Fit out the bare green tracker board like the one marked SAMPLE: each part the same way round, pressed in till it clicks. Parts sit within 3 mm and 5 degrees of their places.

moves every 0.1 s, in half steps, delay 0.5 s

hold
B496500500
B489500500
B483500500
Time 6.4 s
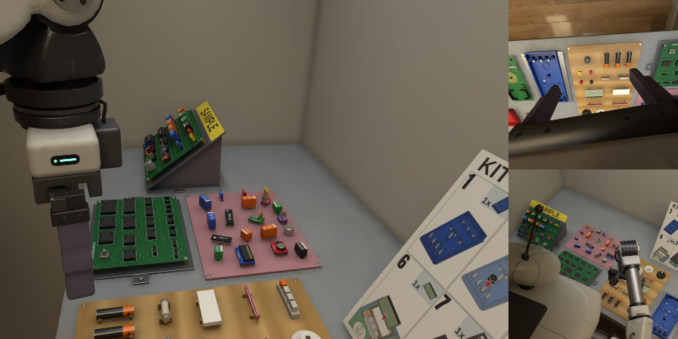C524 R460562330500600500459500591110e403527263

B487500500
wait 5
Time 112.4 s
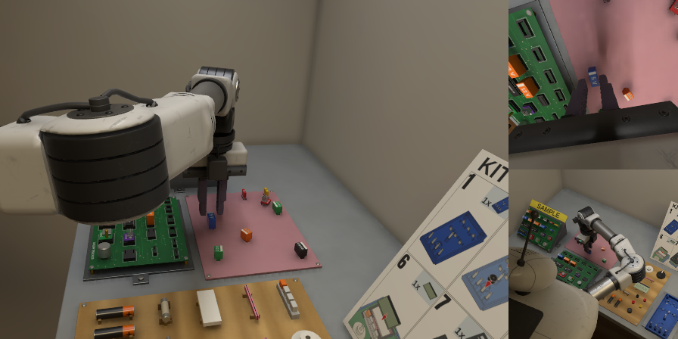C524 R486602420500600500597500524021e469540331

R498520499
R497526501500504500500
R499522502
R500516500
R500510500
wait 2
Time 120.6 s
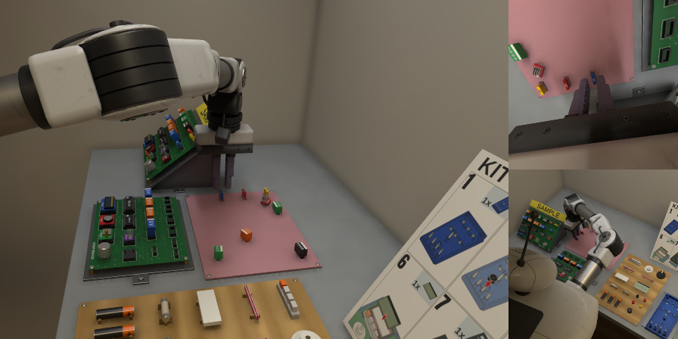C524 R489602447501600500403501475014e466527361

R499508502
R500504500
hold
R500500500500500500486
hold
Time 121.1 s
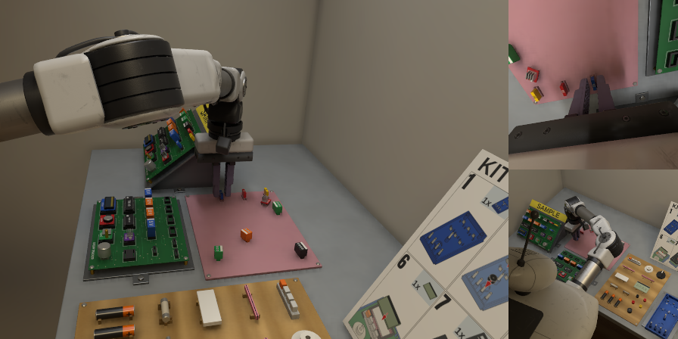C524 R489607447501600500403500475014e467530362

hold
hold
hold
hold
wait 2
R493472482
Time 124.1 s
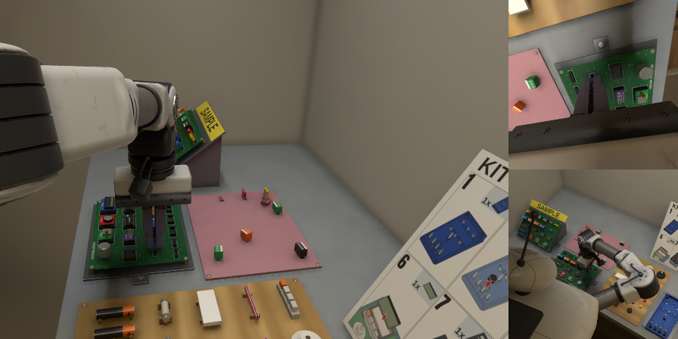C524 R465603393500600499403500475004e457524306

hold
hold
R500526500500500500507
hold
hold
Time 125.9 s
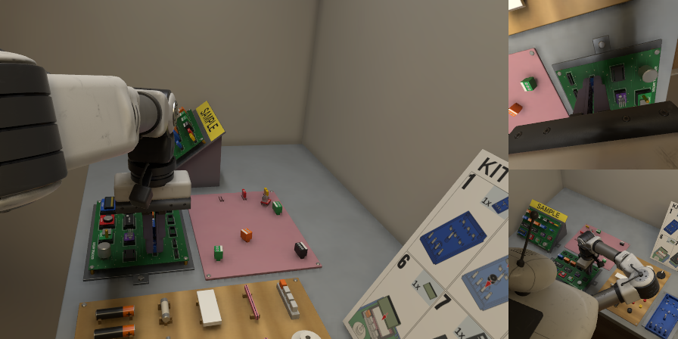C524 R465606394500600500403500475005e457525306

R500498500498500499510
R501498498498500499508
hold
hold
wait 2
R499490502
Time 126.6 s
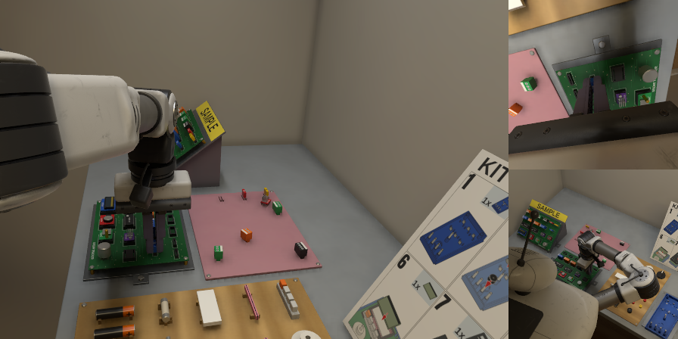C524 R465606394501600500403501475004e457525307

R500472500
R508466501500502500500
R521474502
R546486504502506501509
R570494508502510501500
R588500509500514500500
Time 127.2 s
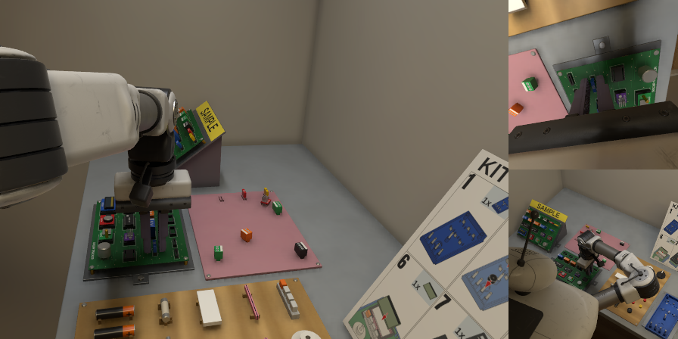C524 R465604394501600499403501475012e456523306

R594504509500514500500e519520523
R581510508500512500500e519522523
R556518506500508500500e515520517
R529520504e511518511
R513512501501502498500e504508502
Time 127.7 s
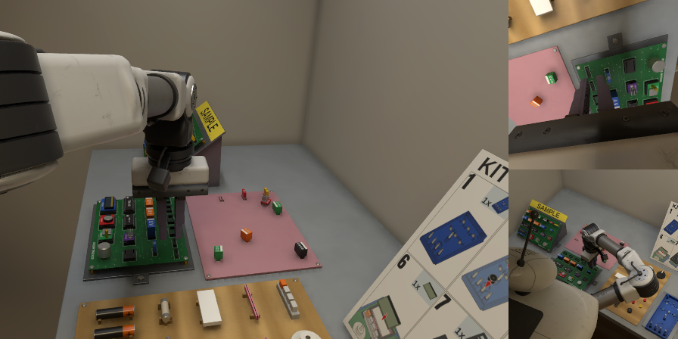C524 R476599394500600500402500480021e458523308

hold
hold
hold
hold
R499510502
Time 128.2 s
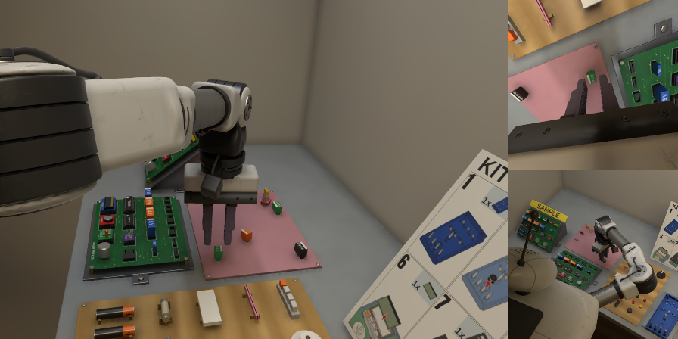C524 R491602396500600500401500487021e461528312

R499520502498500499500
R499526502
R499524502
R498518499
R498510499
hold
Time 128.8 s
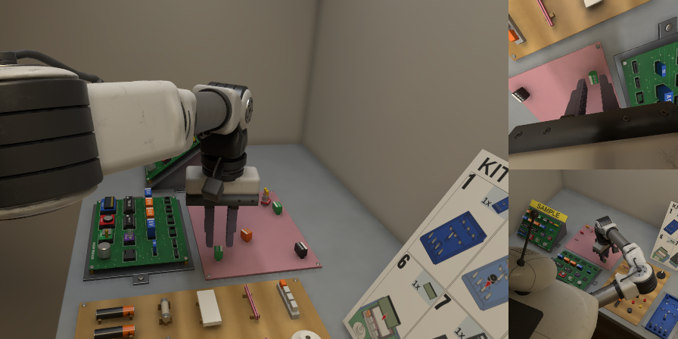C524 R491604396500600500401501488021e461529312

hold
R500500500500500500479
hold
hold
hold
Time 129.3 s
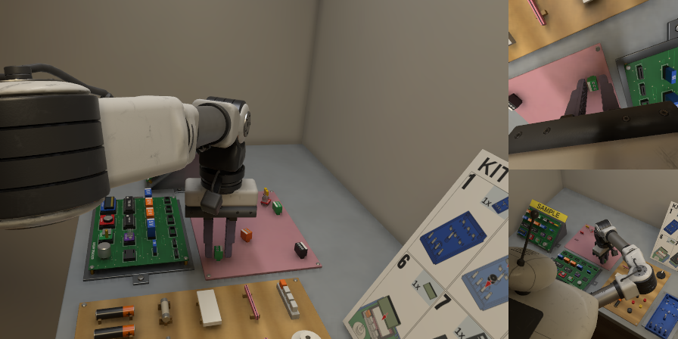C524 R491608396501600499401501488021e462530313

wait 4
R496470505500484500500
R491444511500464500500
R482438523500434500500
R474458530500410500500
R470478535500396500500
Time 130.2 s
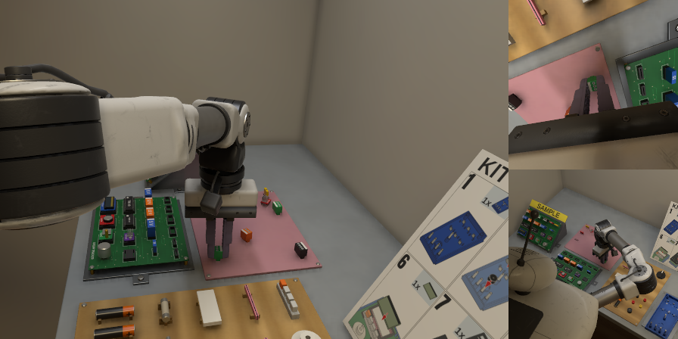C524 R491608396501600499401501488013e462530313

R470492535499394502500e514524519
R472498536499394502500
R472502536500394500500
R470502535502394501500
R468500534502394501500
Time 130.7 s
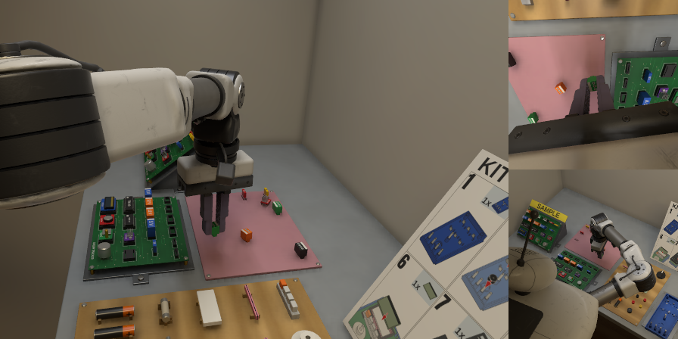C524 R486597401501600500419501441013e462527315

R470498535500394500500
R472500536500394500500
R472500536500394500500
R470500535500394500500
R470500535500392500500
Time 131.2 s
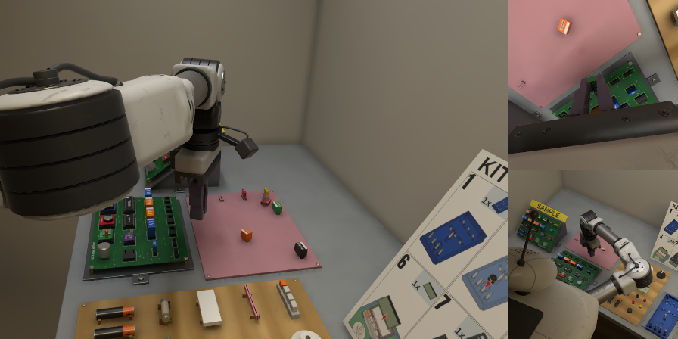C524 R479597410500600500500500400013e466533321

R470502535500392500500
R470504535502394501500e509522536
R471510533502398501500e508528532
R478522526500422500500
R487532516500452500500
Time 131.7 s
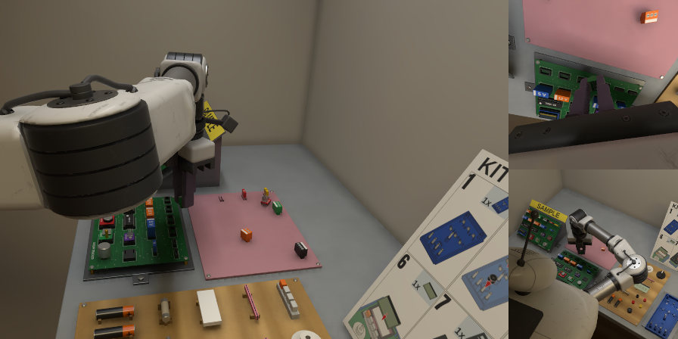C524 R471597419501600500581500441013e468537330

R493528510500478500500
R497520507
hold
R499504502500500500500
R500500500
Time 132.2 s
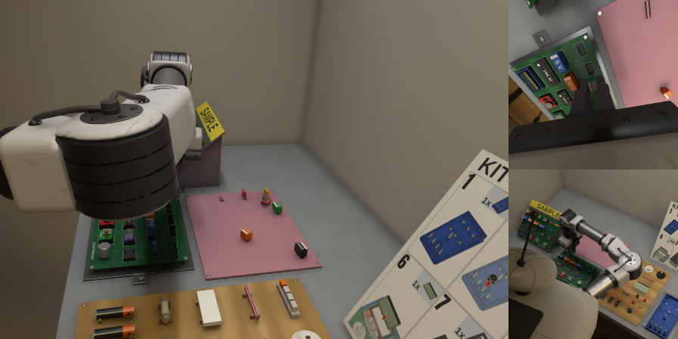C524 R465600427500600500598500519013e470542337

hold
hold
R501512498
R501524498
R500528500
R500524500
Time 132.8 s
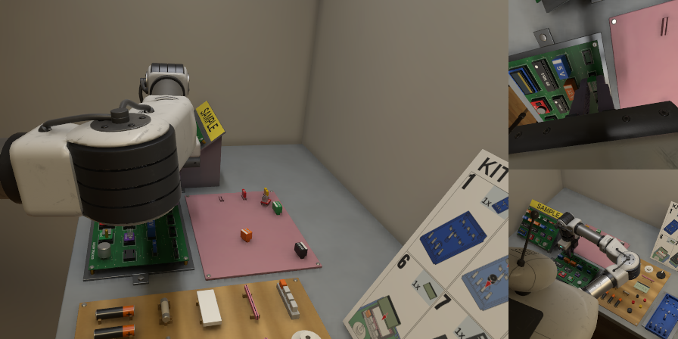C524 R464603428500600500597500525013e470544338

R500526500
hold
hold
R500516500
R500508500
R500502500
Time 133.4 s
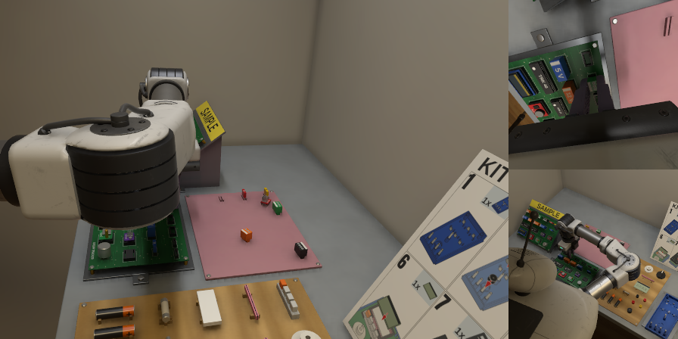C524 R464605428501600501597499525013e471545338

R500498500
R500496500
hold
hold
R500496500500500500510
R500496500500500500506
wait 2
R500486500
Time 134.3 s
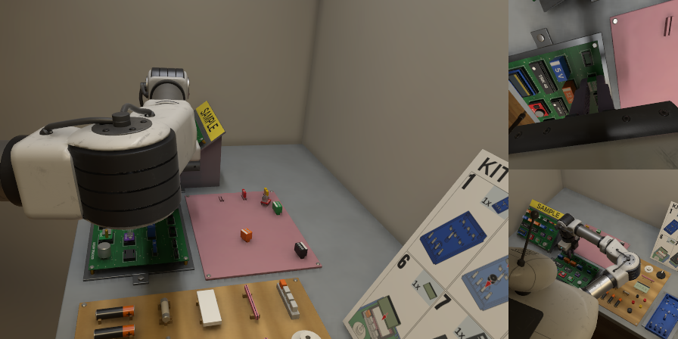C524 R464605428500600500597500525013e471545338

R500462500
R509452495500498500500
R524468489500492500500
R549488477500484500500
R575498466500476500503
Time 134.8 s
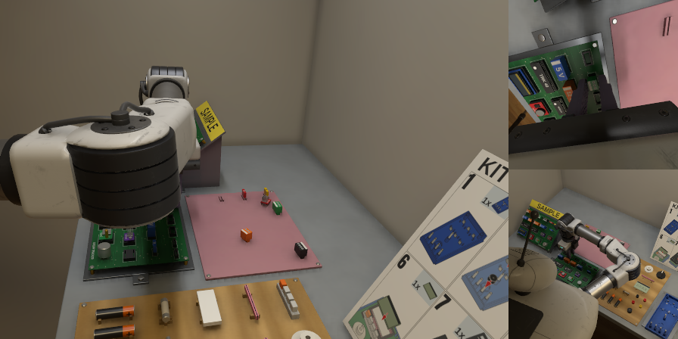C524 R464604428500600500597500525019e470544338

R594498457500472500500
R602500454500468500500
R602502454500468500500
R602508454498468499500
R586518460498472499500
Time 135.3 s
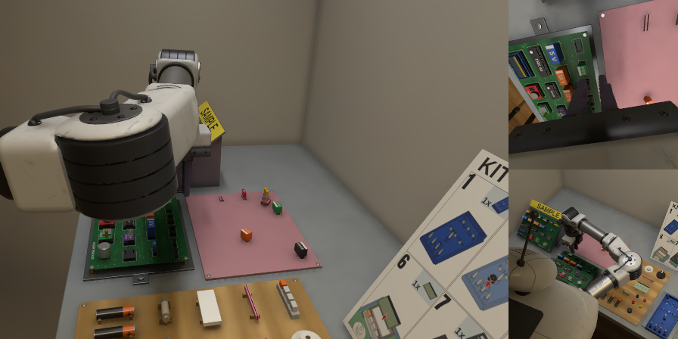C524 R473597424500600501594500535019e470541333

R559530473500480500500
R531530487500490500500
R511518494
hold
R500498500501500498500
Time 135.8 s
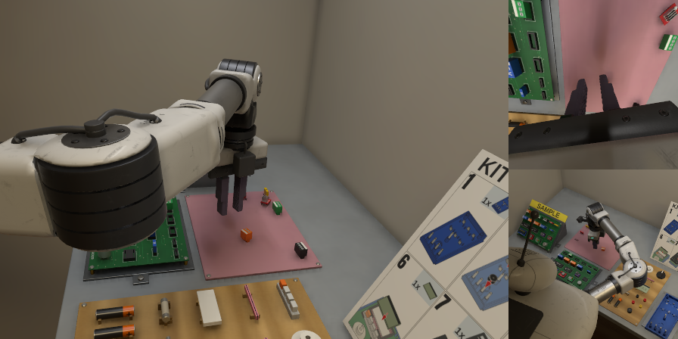C524 R498598412500600500581500559022e469544327

hold
hold
hold
R500510500500502500500
R500520500
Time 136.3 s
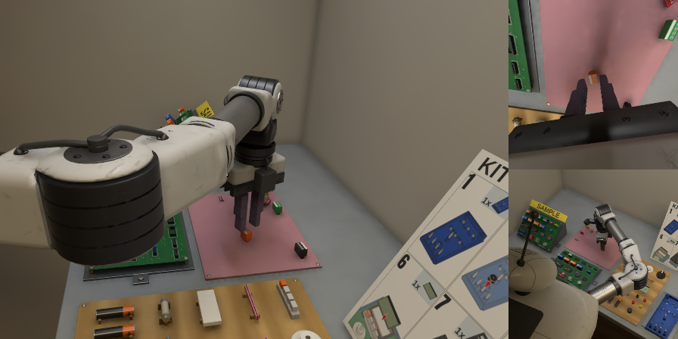C524 R502602410500600500578500562022e469546326

R500526500
R500524500
R498518499
R498512499
hold
hold
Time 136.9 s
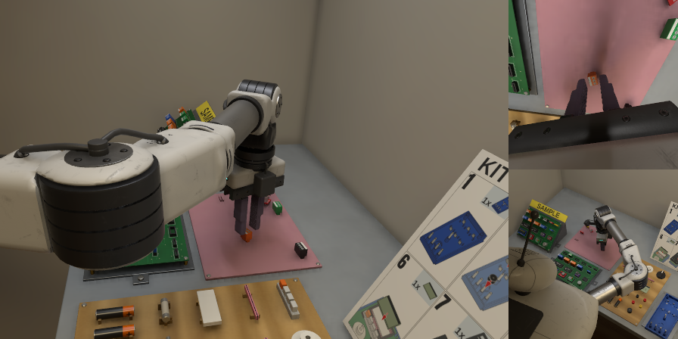C524 R502605410500600500579500562022e469547326

R502500501500500500478
hold
hold
hold
hold
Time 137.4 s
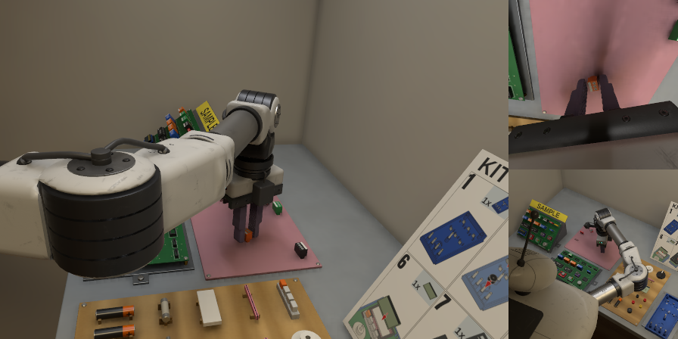C524 R502608410500600500579500562022e469549326

hold
R483470510500506500500
R462442523500512500500
R432438543500520500500
R409456557500526500500e504480532
R394478566500530500500
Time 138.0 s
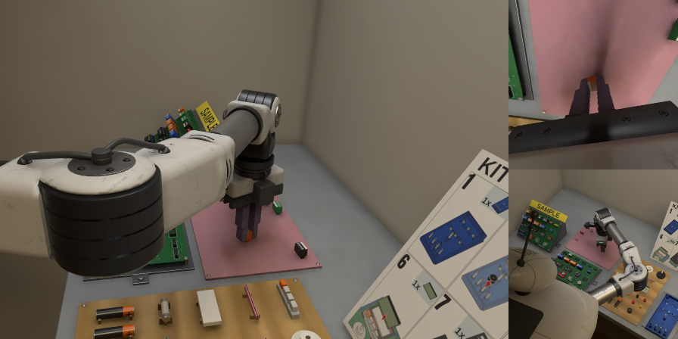C524 R502608410500600500579500562013e469549326

R394492566500530500500
R393502568499530502500
R397506563499530502500
R421510549500524500500
R451514529502514501500
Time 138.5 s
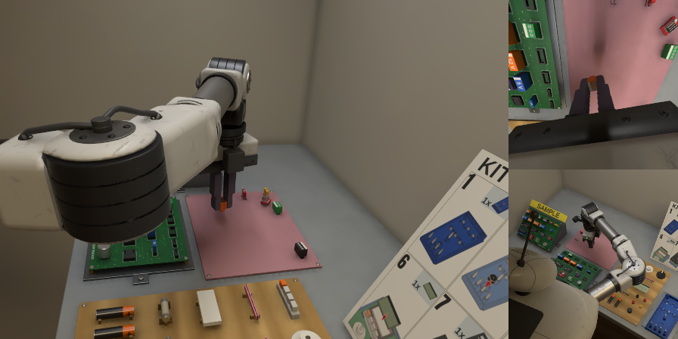C524 R485597422501600500589499546013e470543332

R479520513502506501500
R494526504
R498524504
R500518506
hold
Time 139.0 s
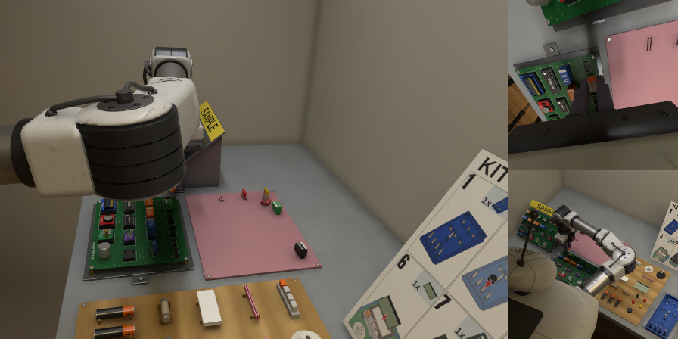C524 R463598436501600500597499526013e471541346

hold
R500500500
hold
hold
R500514500
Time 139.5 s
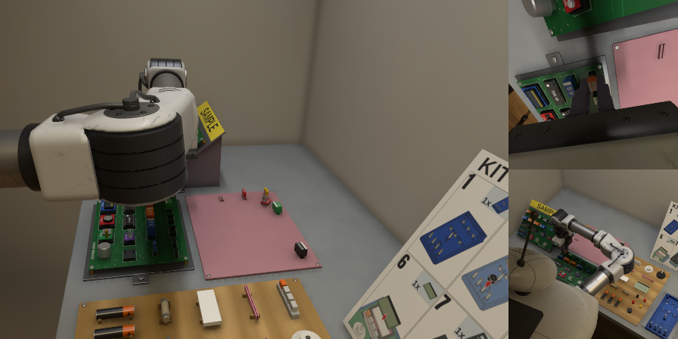C524 R462603437500600500597500525013e471544347

R498526499
R498528499
R500524500
R500526500
R500526500497502501500
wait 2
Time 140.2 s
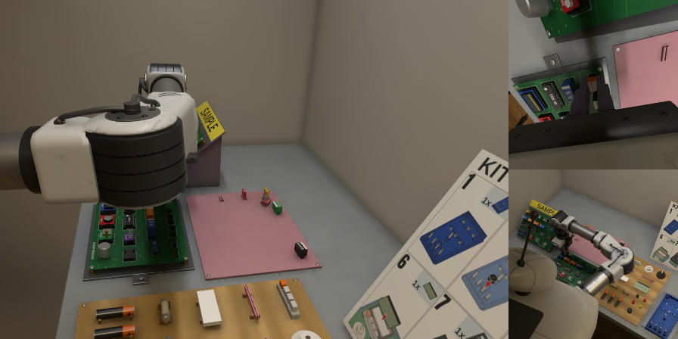C524 R462605437501600501597499525013e471545347

R500516500
R500508500
R500502500
R500498500
R500496500500500500500
hold
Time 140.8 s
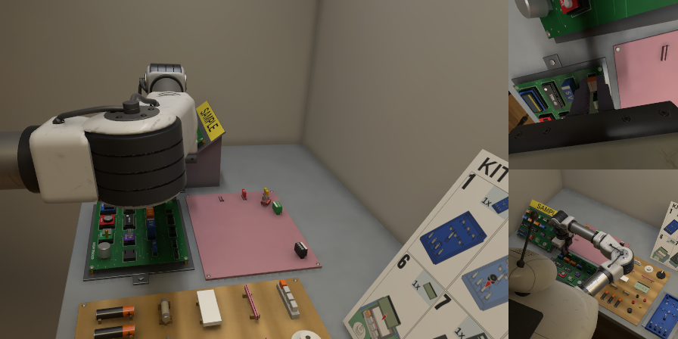C524 R462605437501600501597499525013e471545347

hold
R500496500500500500510
R500496500500500500506
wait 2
R500486500
R500462500
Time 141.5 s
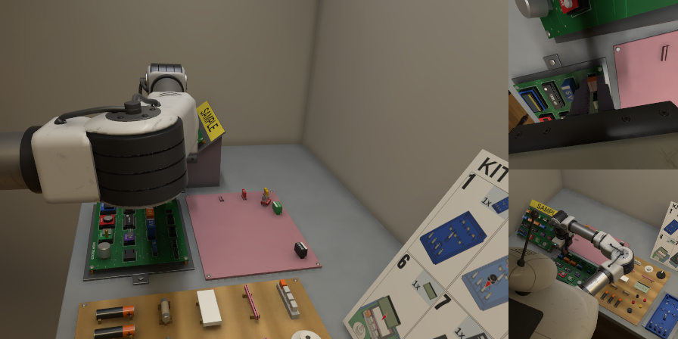C524 R462605437500600500597500525013e471544347

R509454499
R526468500
R556488500
R589496501
R610498501500498500503
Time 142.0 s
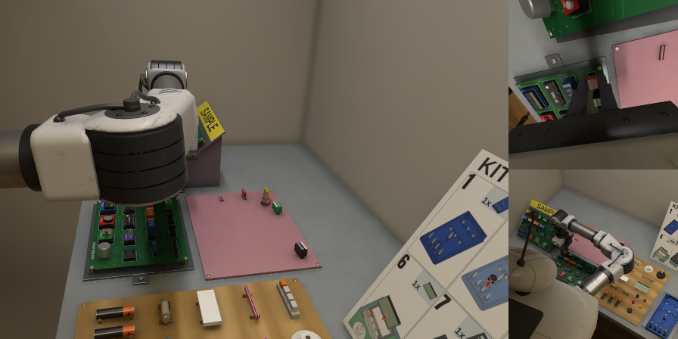C524 R462601437500600500597500525019e471542347

R617500501
R616502503
R616502503
R616504503501498498500
R617508501
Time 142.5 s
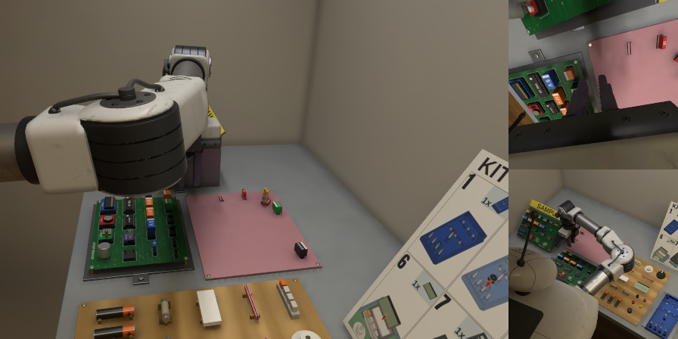C524 R478597437500600500597500525019e471541347

R600518501
R569530501
R536530502
R514518502
hold
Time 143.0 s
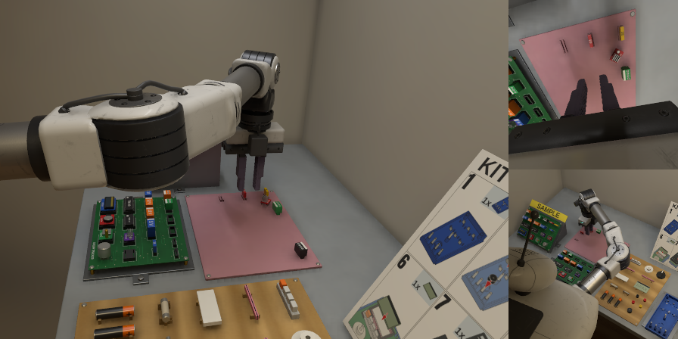C524 R508597437500600501596500527022e470543355

hold
hold
hold
R500510500
R498520499
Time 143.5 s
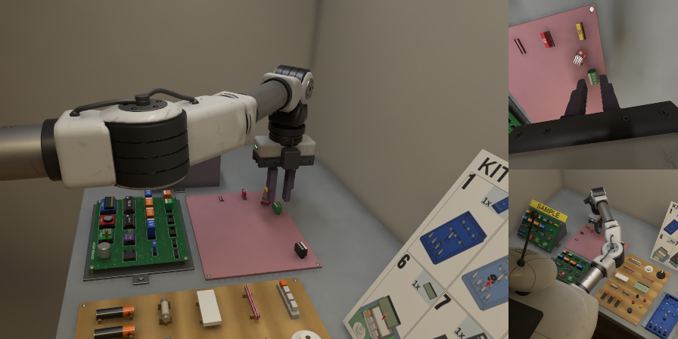C524 R518602437500600501596500527022e470546360

R498526499
R500524500
R499518502
R499510502
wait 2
R500500500499498502478
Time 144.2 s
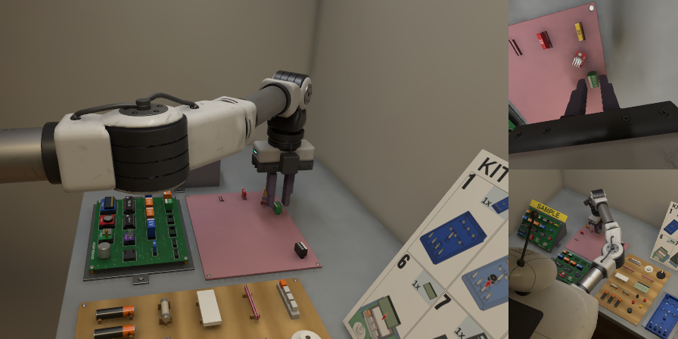C524 R518606437501600501596499527022e470548360

hold
R500500500500500500500
hold
hold
hold
